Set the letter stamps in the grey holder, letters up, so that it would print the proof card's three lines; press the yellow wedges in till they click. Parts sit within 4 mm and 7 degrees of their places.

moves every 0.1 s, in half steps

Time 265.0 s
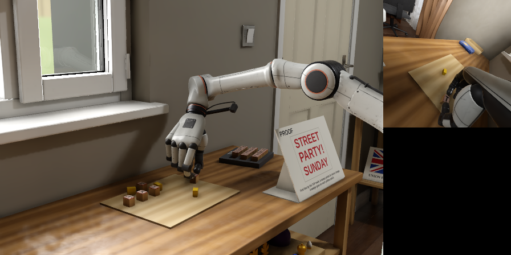C512 R504611581500600500463500407011t524544655i525589657m509562605r486557594l470555585e590532549

Rt500505500i500495500
Ri501495500
Rt500499500i500498500
Rt501502498i501496497m500500499r500500499l500500499
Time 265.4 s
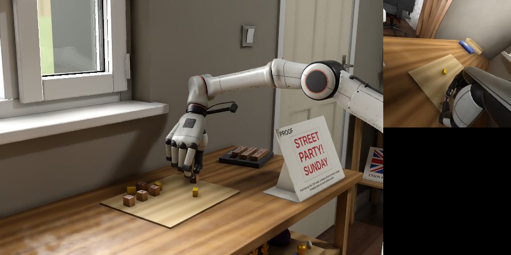C512 R503611581500600500463500407006t524546655i525585657m509562605r486557594l470555585e590532549

Rt501507496i501492495m500500496r500500496l501500496
Rt501508496m500499495
Rt501510496i502491497m500500495r500500496l501501496
R501490499t501511496i502491496m500500495r500500496l501501496
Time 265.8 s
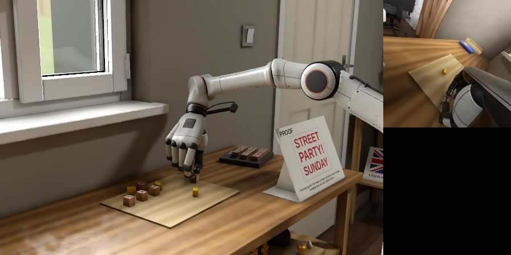C512 R504611581500600500463500407006t525546655i526585657m509561599r486557589l470556580e590532549

R501478499i502490496m500500496r500500496
R501462499t501512495i501489495m500500496r500501496l500501497
R503456500t501513495i502488495m500500496r500501496l500501497
R503468500i502488494m500500496r499501496l500501497
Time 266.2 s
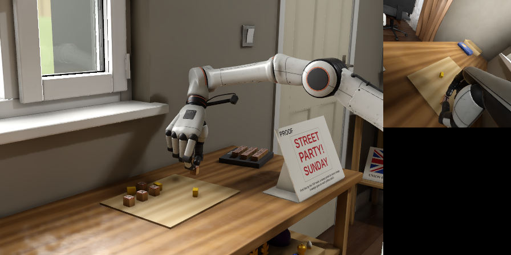C512 R504603581500600500463500407006t525546655i526585657m509562594r486558584l470557576e591531548

Rt501513494m500501496r499501497l500501497
hold
Rm500502498r500502498l500501498
hold
hold
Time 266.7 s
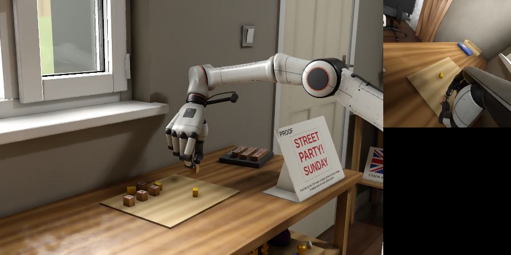C512 R504603581500600500463500407007t525546655i525585657m509564590r486559580l469559572e591531548

R507492510501506499500m500501499r499502499l500501500
R515486522501516499500
R524486539501528499500
R531488552503536500500
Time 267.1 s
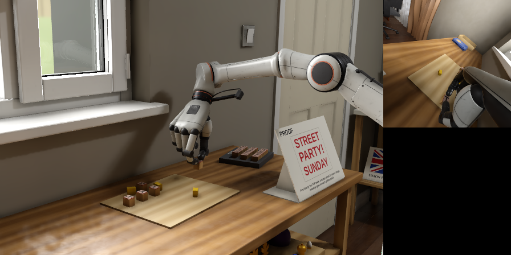C512 R507601587502600501449501414007t525546655i525585657m509564589r485561580l469560572e594527549

R538492564504544498500
R543494571504554498500
R543496571504556498500
R543496571504556498500
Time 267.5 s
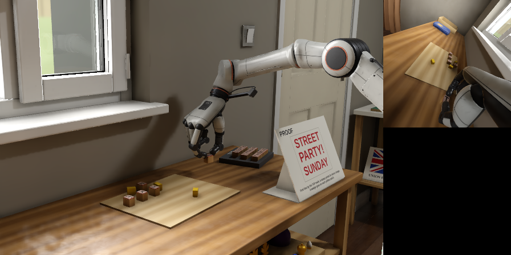C512 R516600603505600501420505440007t525546655i525585657m509564589r485561580l469560572e604518550

R540496568506556497500
R540496565506556497500
R540496565504556496500
R541498567504556496500
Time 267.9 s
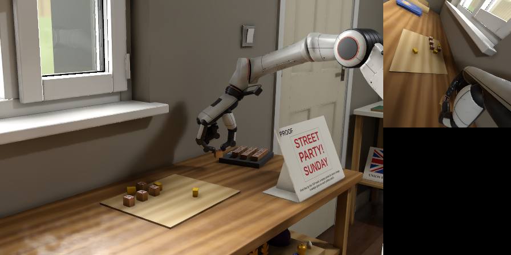C512 R525600617509600499403509479007t525546655i525585657m509564589r485561580l469560572e611511550

R540498568504558496500
R540496568503556497500
R542498572503554497500
R544500575504554496500
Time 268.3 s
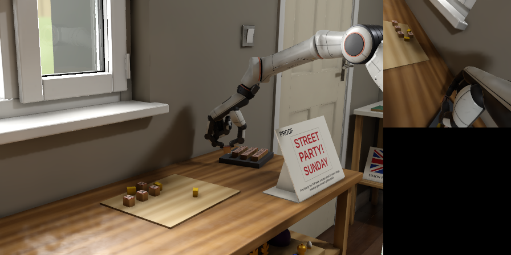C512 R534600633511599494403512521007t525546655i525585657m509564589r485561580l469560572e616509551

R540504565503548494500
R534506554501538496500
R521508536503522497500
R510510518504510498500
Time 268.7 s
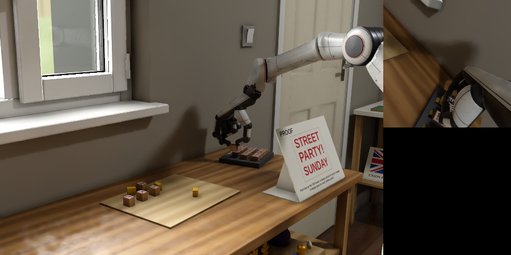C512 R540602643511599491411514544007t525546655i525585657m509564589r485561580l469560572e618510553

R503508503503504500500
R501502499
hold
hold
hold
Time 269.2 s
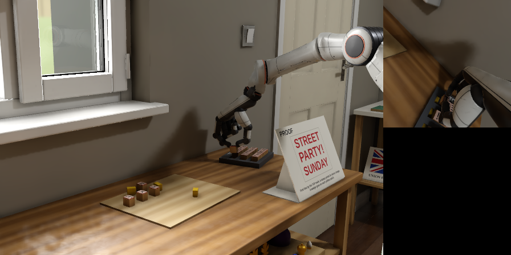C512 R541603643511599491412514545007t525546655i525585657m509564589r485561580l469560572e618510553

hold
hold
R500498497
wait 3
R504506496500502500500
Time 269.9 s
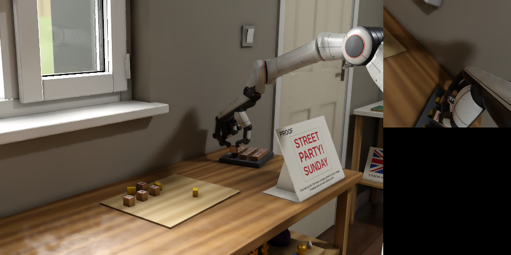C512 R541604643511599491412514545007t525546655i525585657m509564589r485561580l469560572e618510553

R506516494
R504518496
R501514499
R499508501
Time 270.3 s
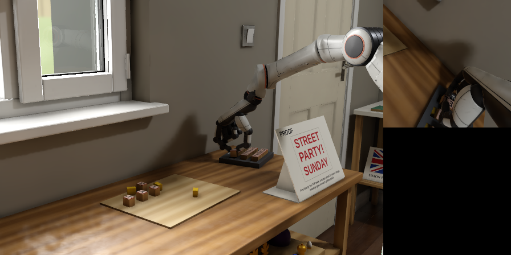C512 R541608643511599491412514546007t525546655i525585657m509564589r485561580l469560572e618510553

R494504503501500501500
R497502500503500508500
R506502497506500514500
R511502500509500514500
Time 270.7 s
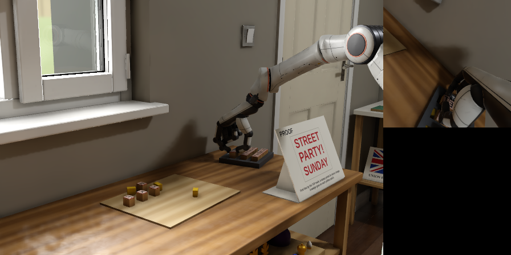C512 R541609643505600494412507546007t525546655i525585657m509564589r485561580l469560572e619509553

R511502500507500513500
hold
hold
hold
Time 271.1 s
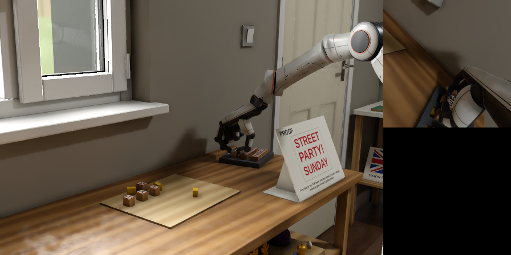C512 R541609644501600497411502546007t525546655i525585657m509564589r485561580l469560572e621507552

Rt501507497i501494497
Rt500499500i500499500
Ri500501500
Rt500498500i500502500
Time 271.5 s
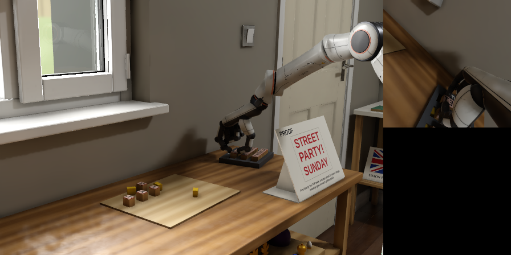C512 R541609644501600497411502546008t525545655i525585657m509564589r485561580l469560572e621507552

R501498499t500498500i500503500
Rt500499500m500499505r500498503l501498503
R500492494501502501500t500501500m500498510r501496505l500498504
R497482489501506501500m500497511r500497509l501497508
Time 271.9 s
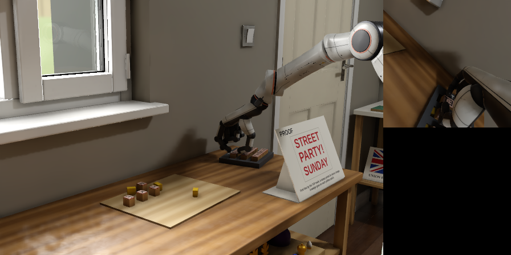C512 R541609644500600497412502547010t525544655i525588657m509563594r486559583l469558575e621507551

R491474472500510500500m499499509r500500506l501499504
R483476448500516500500m499500506r500500504
R475480427501522499500t499498500i499503500r500500503l500500502
R471486420501526499500m500500502r500500503
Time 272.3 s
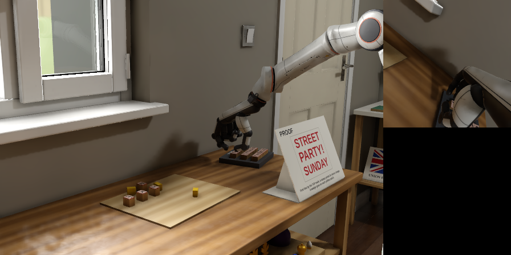C512 R537604631500600497420502559010t524544655i525590657m509562604r486557590l469557581e622500542

R470492416503526500500t500498500r500500503l500500502
R472496421503524500500m500500501r500500503l501500502
R476496430501522499500l501500502
R476496436499522499500
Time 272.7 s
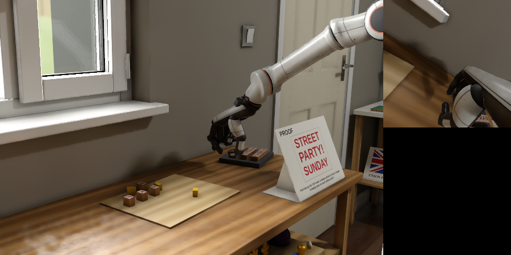C512 R531603615499600498432501573012t524543655i524591657m509562605r486557594l469556583e622494530

R477498437499524499500l501499501
R477500434501524499500
R476498433501524499500l500499501
R476498433500524500500
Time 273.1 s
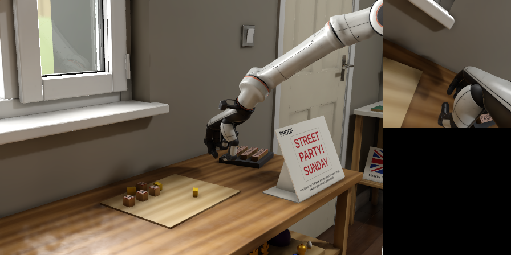C512 R525603601499600499447500585012t525543655i524591657m509562605r486557594l470555584e621491522

R474498426499528499500
R466498405500536497500
R462500392501540499500
R459500386501542499500
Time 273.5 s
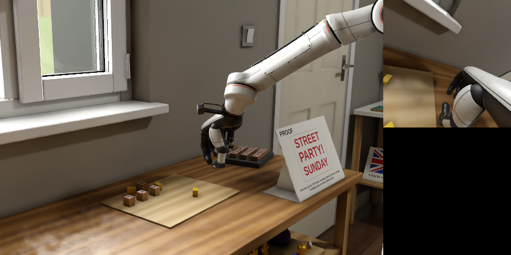C512 R519603584498600500468500595012t525543655i524591657m509562605r486557594l469555584e618491515

R457502382500542497500
R457502385500538497500
R462508395498534496500
R469512413497526497500
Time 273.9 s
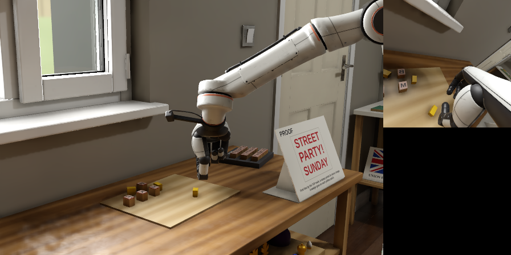C512 R509604557499600502500498600012t525543655i524591657m509562605r486557594l469555584e607495507

R480518437497518497500
R491520466497510497500
R497518486
hold
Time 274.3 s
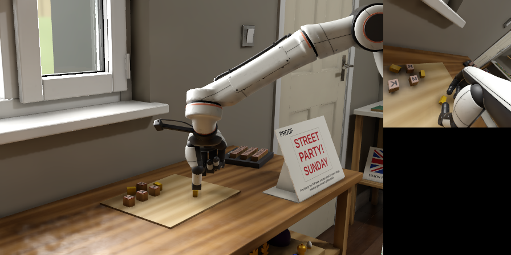C512 R506608550500600501506499600012t525543655i524591657m509562605r486557594l469555584e601498504

hold
R501498501499500501500
hold
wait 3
R503498503
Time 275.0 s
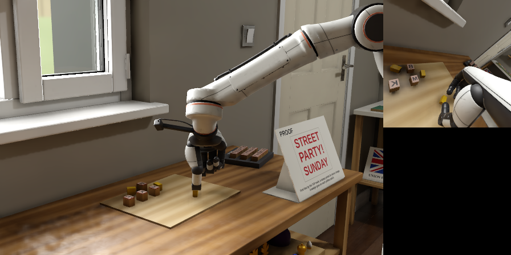C512 R506608550500600500506500600012t525543655i524591657m509562605r486557594l469555584e601498505

hold
R504498501
hold
hold
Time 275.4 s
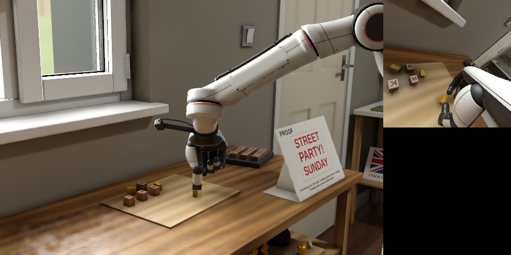C512 R506608550500600500506500600012t525543655i524591657m509562605r486557594l469555584e601498505

R500508503499502501500
R497516506
R499518504499502501500
R501512501
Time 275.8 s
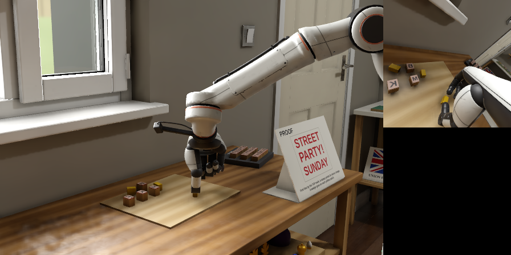C512 R506611551499600500508501600012t525543655i524591657m509562605r486557594l469555584e600499505

R503506500
hold
hold
Rt500503500i501496500
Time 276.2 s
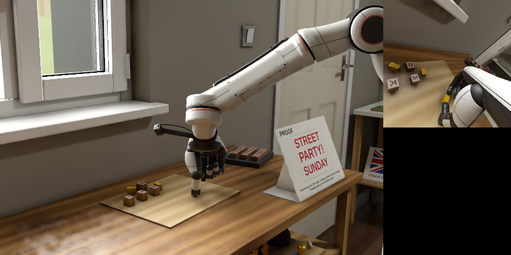C512 R506612551499600500508501600012t525543655i524591657m509562605r486557594l469555584e600500505

Rt500505500i501494500
hold
Ri500494499
Rt500500498i500497498r500500499
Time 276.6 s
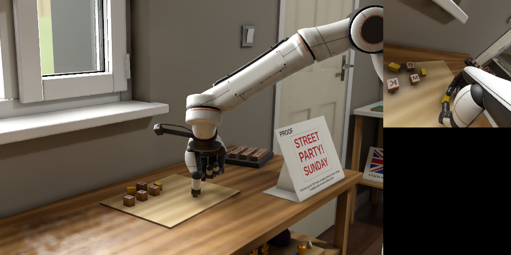C512 R506612551499600500508501600007t524546655i525586658m509562605r486557594l469555584e600500505

Rt500502498i500496498m500500497r500500497l501501498
R503496500t500504498i501495498m500500496r500500496l501501497
R503488500m500500496r500500496l501501497
R501478501t501505498m500500496r500501497l500500497
